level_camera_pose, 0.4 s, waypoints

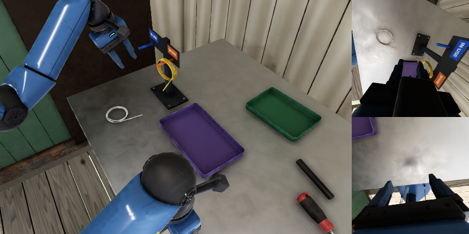R -15 539 203, 2 100 10, 55 7 -83, 94. L -165 446 672, 27 95 18, 76 -32 56, 38. Base. Camera 1521, -2 73 69, 100 3 0
R496635301502600510555507417094 L459612418527595518576468556038 B500500500

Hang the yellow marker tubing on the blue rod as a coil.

L473610427529594518579466550038
